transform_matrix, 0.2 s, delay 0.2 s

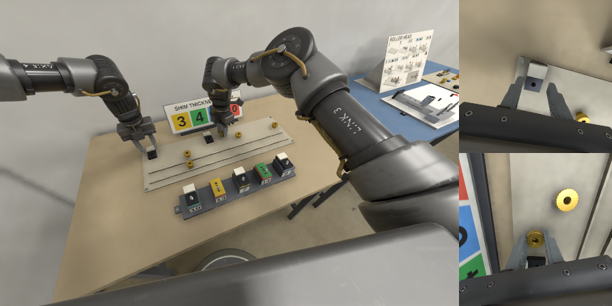R 648 -71 880, 0 1 -100, -87 -49 -1, 29. L 590 239 903, 0 0 -100, 26 -96 0, 42. Base. Head -10 50. Camera 126 -13 1363, 63 -11 -77, -17 -99 0
right matrix: 0.487 -0.873 0.004 0.648 -0.873 -0.487 0.006 -0.071 -0.003 -0.007 -1.000 0.880; gripper: 0.029
left matrix: 0.964 0.264 -0.001 0.590 0.264 -0.964 0.001 0.239 -0.001 -0.001 -1.000 0.903; gripper: 0.042
base: 0.000 0.000 0.000
head: -0.173 0.881

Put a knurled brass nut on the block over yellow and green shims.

right matrix: 0.568 -0.823 0.005 0.622 -0.823 -0.568 0.006 -0.073 -0.002 -0.007 -1.000 0.935; gripper: 0.000
left matrix: 0.964 0.264 -0.001 0.589 0.264 -0.964 0.001 0.239 -0.001 -0.001 -1.000 0.903
base: 0.000 0.000 0.001
head: -0.175 0.881
